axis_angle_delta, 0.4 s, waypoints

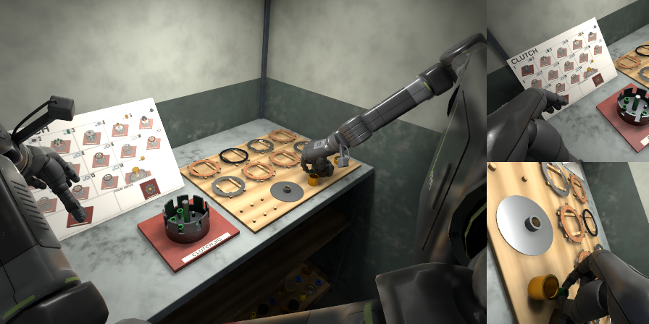R 350 -498 790, 6 -33 -94, 98 19 0, 2, tips 15 35 124, 16 60 125, 7 44 67, -10 41 59, -21 40 53. L 593 146 1014, -17 -30 -94, -87 49 0, 96, tips 15 12 123, 21 -106 124, 4 -106 125, -13 -107 122, -28 -104 102. Base. Camera 132 371 1349, 41 -74 -52, -87 -50 2

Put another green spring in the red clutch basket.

right position: 0.4 1.4 4.0; gripper: 0.0; thumb: 0.2 1.7 -0.6; index: 0.2 -1.6 -0.6; middle: 0.0 0.1 -0.4; ring: -0.1 0.1 -0.2; little: 0.0 0.1 -0.1
left position: 0.0 0.0 0.0; rotation: 0.65 -0.45 0.61 0.3
base: 0.0 0.0 0.0
